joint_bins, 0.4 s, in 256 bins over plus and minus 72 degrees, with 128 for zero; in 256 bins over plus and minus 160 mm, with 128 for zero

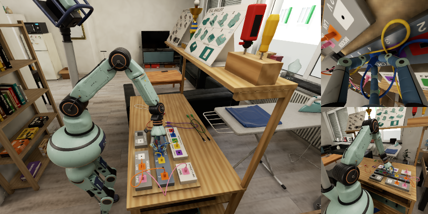R joints 4 39 111 -55 36 19, 456 -157 892, 0 -48 -88, 91 37 -20, 24, tips 0 -20 146, 17 10 146, -18 10 146. Torso joints 316. Base. Camera 351 -819 1580, 14 85 -50, 99 -16 0

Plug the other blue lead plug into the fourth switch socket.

134 124 128 148 121 102 7 128 135 125 116 121 123 137 122 123 128 128 128 128
